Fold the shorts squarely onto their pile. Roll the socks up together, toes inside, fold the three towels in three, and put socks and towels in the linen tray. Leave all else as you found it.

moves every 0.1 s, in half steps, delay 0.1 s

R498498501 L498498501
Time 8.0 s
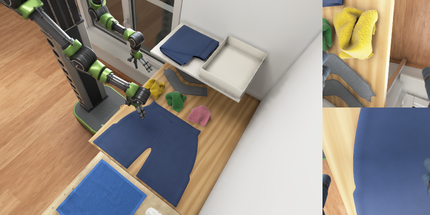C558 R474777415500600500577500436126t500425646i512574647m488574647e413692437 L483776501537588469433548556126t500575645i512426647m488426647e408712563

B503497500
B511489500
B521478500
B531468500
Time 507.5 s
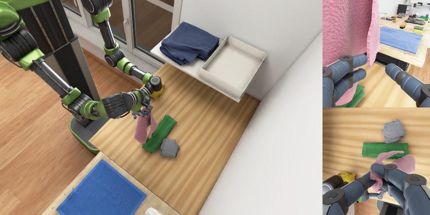C558 R496703372536592515457531415000t500495645i512501645m488505647e416717382 L483758390490517402401500510026t500522646i512479647m488479647e438748497

L496502456
L497504465
L498504480
hold
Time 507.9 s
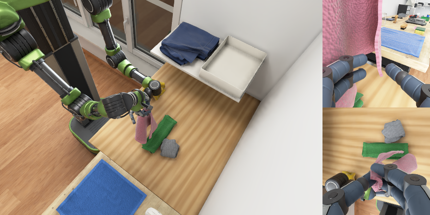C558 R496703371536592515457531415000t500495645i512501645m488505647e416717382 L482759383490517402401500510026t500522646i512479647m488479647e441747494

L499500498
hold
hold
hold
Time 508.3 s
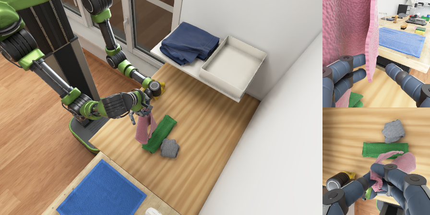C558 R496703372536592515457531415000t500495645i512501645m488505647e416717382 L483759383490517402401500510026t500522646i512479647m488479647e441747493

hold
hold
hold
hold
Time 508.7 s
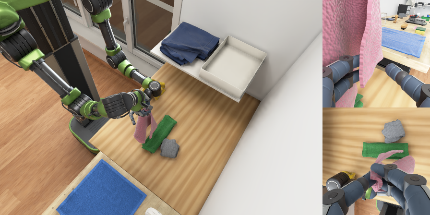C558 R496703371536592515457531415000t500495645i512501645m488505647e416717382 L483759383490517402401500510026t500522646i512479647m488479647e441747493

hold
hold
hold
hold
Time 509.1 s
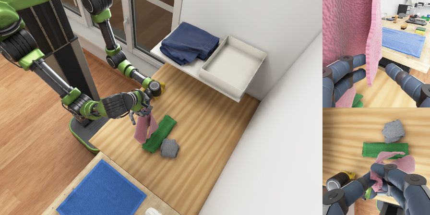C558 R496703372536592515457531415000t500495645i512501645m488505647e416717382 L483759383490517402401500510026t500522646i512479647m488479647e441747493

hold
hold
hold
hold
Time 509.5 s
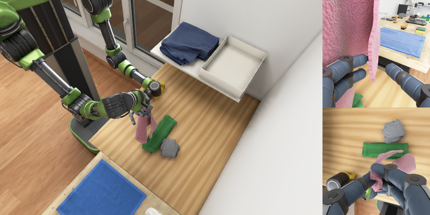C558 R496703372536592515457531415000t500495645i512501645m488505647e416717382 L483759383490517402401500510026t500522646i512479647m488479647e441747493

hold
hold
hold
hold
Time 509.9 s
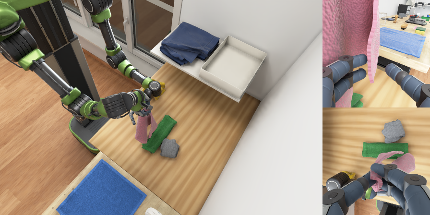C558 R496703372536592515457531415000t500495645i512501645m488505647e416717382 L483759383490517402401500510026t500522646i512479647m488479647e441747493

hold
hold
hold
hold
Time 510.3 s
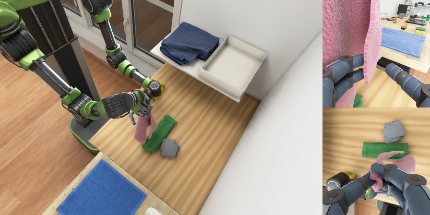C558 R496703372536592515457531415000t500495645i512501645m488505647e416717382 L483759383490517402401500510026t500522646i512479647m488479647e441747493

hold
hold
hold
hold
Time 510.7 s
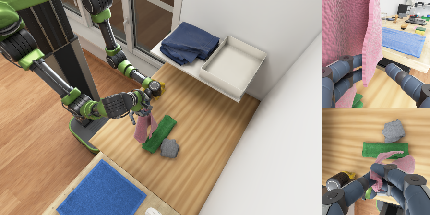C558 R496703372536592515457531415000t500495645i512501645m488505647e416717382 L483759383490517402401500510026t500522646i512479647m488479647e441747493

hold
hold
hold
hold
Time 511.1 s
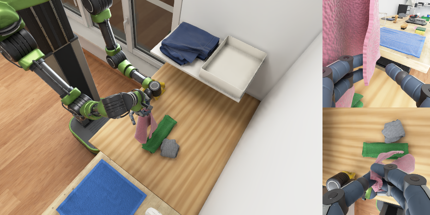C558 R496703372536592515457531415000t500495645i512501645m488505647e416717382 L483759383490517402401500510026t500522646i512479647m488479647e441747493

hold
hold
hold
hold
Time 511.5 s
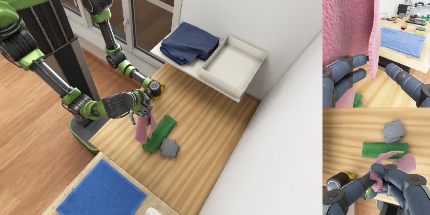C558 R496703372536592515457531415000t500495645i512501645m488505647e416717382 L483759383490517402401500510026t500522646i512479647m488479647e441747493

hold
hold
hold
hold
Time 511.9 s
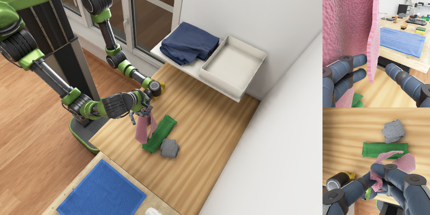C558 R496703372536592515457531415000t500495645i512501645m488505647e416717382 L483759383490517402401500510026t500522646i512479647m488479647e441747493

hold
hold
hold
hold
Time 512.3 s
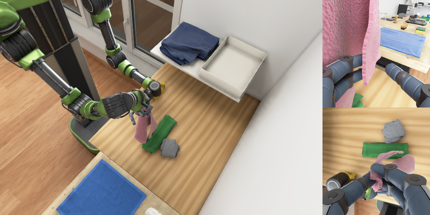C558 R496703372536592515457531415000t500495645i512501645m488505647e416717382 L483759383490517402401500510026t500522646i512479647m488479647e441747493

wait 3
Lt500496500i500505500m500505500
Lt500495500i500506500m500506500
Lt500495500i500506500m500506500
Lt500495500i500506500m500506500
Lt500495500i500506500m500506500
